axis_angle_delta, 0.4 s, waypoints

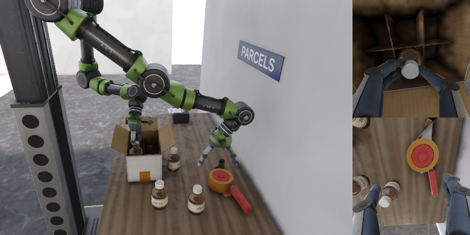R 623 -275 162, 0 0 -100, 100 0 0, 126, tips 0 -75 146, 12 74 147, -12 74 147. L 287 -55 138, -1 -7 -100, -19 -98 7, 25, tips 0 21 144, 12 -21 147, -12 -21 146. Base. Camera 340 -1038 744, 13 89 -43, 99 -13 3

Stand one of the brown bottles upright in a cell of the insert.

right position: 0.0 0.0 0.0; rotation: -0.29 -0.96 0.00 0.1
left position: 0.0 0.1 -1.9; rotation: -0.80 -0.56 0.22 0.2; gripper: 1.0; thumb: 0.0 -1.8 -0.7; index: 0.0 1.6 -0.6; middle: 0.0 1.8 -0.7
base: 0.0 0.0 0.0
